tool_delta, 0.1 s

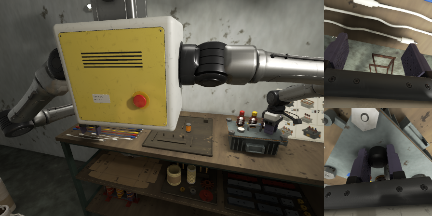R 536 442 720, 0 100 0, -82 -1 -58, 30. L -463 513 886, 0 100 0, 98 0 -22, 94. Base. Camera 573, -1 38 92, 100 4 0

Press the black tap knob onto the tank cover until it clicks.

R500500504500500500470 L500500500 B500500500
